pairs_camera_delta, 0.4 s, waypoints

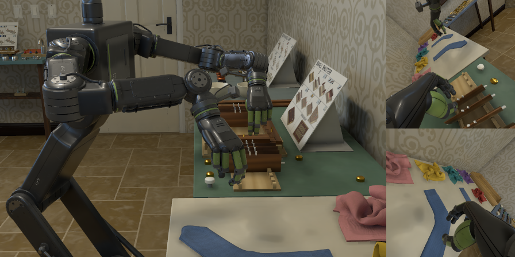R 81 109 1096, 2 95 30, 57 24 -79, 32, tips 15 24 124, 24 70 125, 6 70 125, -10 40 67, -21 39 59. L 187 5 1499, 1 95 31, 1 -31 95, 14, tips 15 -32 124, 23 -61 125, 6 -62 125, -10 -40 66, -22 -39 59. Base. Camera 588, -2 -95 -30

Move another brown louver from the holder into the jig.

R: position x=+0 y=+0 z=+0 grip=+1 thumb thumb_x=+0 thumb_y=+0 thumb_z=+0 index index_x=+0 index_y=+0 index_z=+0 middle middle_x=+0 middle_y=+1 middle_z=+1 ring ring_x=+0 ring_y=+0 ring_z=-1 little little_x=+0 little_y=+0 little_z=+1 | L: position x=+1 y=+43 z=-6 rotation rx=-0.3 ry=-0.4 rz=-0.5 grip=-1 thumb thumb_x=+0 thumb_y=+0 thumb_z=+0 index index_x=+0 index_y=+0 index_z=+0 middle middle_x=+0 middle_y=+0 middle_z=+0 ring ring_x=+0 ring_y=+0 ring_z=+0 little little_x=+1 little_y=+0 little_z=-1 | base forward=+0 left=+0 turn_left=+0.0
